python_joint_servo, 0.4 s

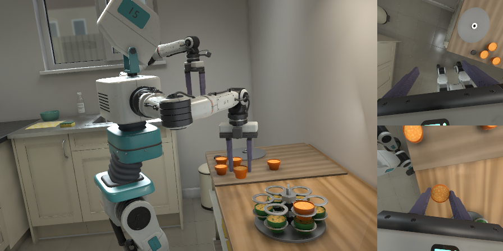R joints 81 103 -81 127 92 -89 -22, 284 -441 957, 0 1 -100, 73 -69 -1, 53. L joints 126 27 -99 91 -58 98 -116, 428 103 1166, 0 0 -100, 0 -100 0, 128. Torso joints 384. Base. Camera -367 -1338 1373, 44 87 -22, 88 -47 -8
right.servo_j([1.418, 1.794, -1.415, 2.211, 1.610, -1.551, -0.392])
right.gripper.move(0.053)
left.servo_j([2.199, 0.465, -1.720, 1.588, -1.010, 1.702, -2.024])
left.gripper.move(0.128)
torso.move(0.384)
base.move(0.000, 0.000, 0.000)

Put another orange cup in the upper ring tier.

right.servo_j([1.410, 1.861, -1.341, 1.937, 1.643, -1.624, -0.730])
right.gripper.move(0.049)
left.servo_j([2.200, 0.464, -1.720, 1.586, -1.010, 1.703, -2.024])
